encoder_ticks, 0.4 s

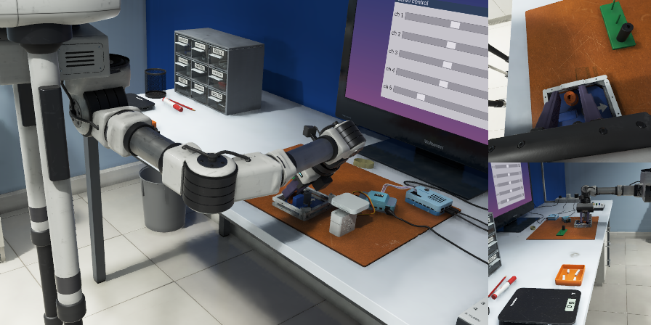R joints 80 84 -89 97 -58 89 -87, 662 -141 790, -14 60 -79, 97 23 1, 32. Torso joints 520. Base. Camera -45 -1137 1384, 45 80 -40, 88 -47 5
2955,3001,1031,3150,1384,3056,1062,32,520,0,0,2048

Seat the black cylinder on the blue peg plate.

2955,3013,1046,3152,1397,3065,1072,32,520,0,0,2048
